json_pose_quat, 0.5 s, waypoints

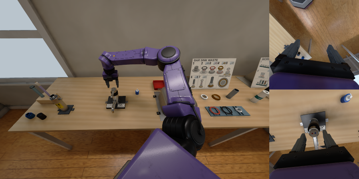R 562 -305 207, 0 0 -100, -69 -73 0, 58. L 476 343 400, 0 0 -100, 0 100 0, 94. Base. Head -46 45. Camera 106 -59 666, 48 -51 -71, -73 -69 0
{"right": {"position": [0.562, -0.305, 0.207], "rotation": [0.002, 0.929, -0.371, 0.002], "gripper": 0.058}, "left": {"position": [0.476, 0.343, 0.400], "rotation": [0.000, 0.000, 1.000, 0.000], "gripper": 0.094}, "base": [0.000, 0.000, 0.000], "head": [-0.811, 0.793]}

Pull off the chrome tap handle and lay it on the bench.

{"right": {"position": [0.561, -0.302, 0.165]}, "base": [0.000, 0.000, -0.001]}
